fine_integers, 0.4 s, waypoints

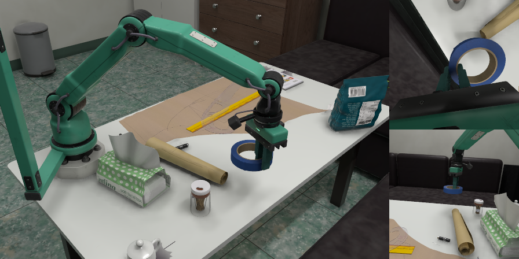R 551 -158 636, 1 0 -100, -50 87 0, 18. Camera 406 -965 1230, -3 85 -53, 100 4 0
55060,-15811,63571,-8109,30293,-53,1755

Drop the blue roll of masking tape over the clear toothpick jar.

42057,-24633,62391,-8105,30337,-11,0
